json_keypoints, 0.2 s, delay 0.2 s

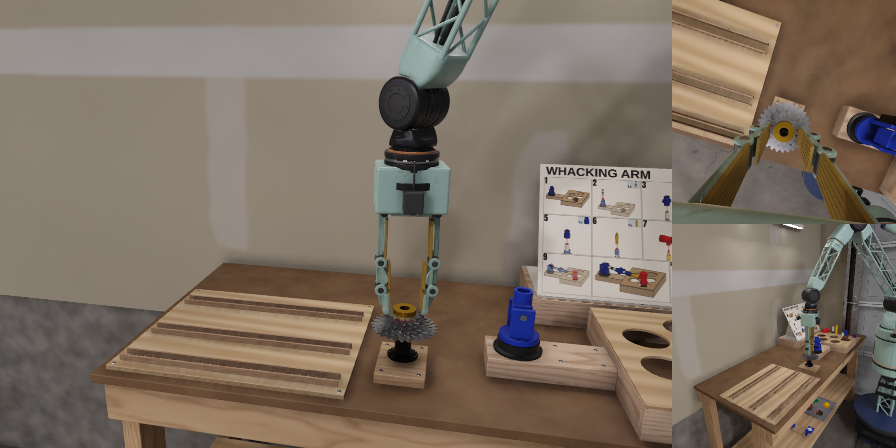R 424 566 131, 0 0 -100, 17 -99 0, 53. Base. Camera -468 508 519, 94 19 -27, 20 -98 1
{"arm": {"points": [424.1, 566.2, 251.1, 418.0, 601.9, 131.0, 430.5, 530.2, 131.1]}, "base": [0.0, 0.0, 0.000]}

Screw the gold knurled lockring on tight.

{"arm": {"points": [424.1, 566.3, 250.8, 401.6, 594.6, 130.7, 447.1, 537.8, 130.9]}, "base": [0.0, -0.1, 0.000]}
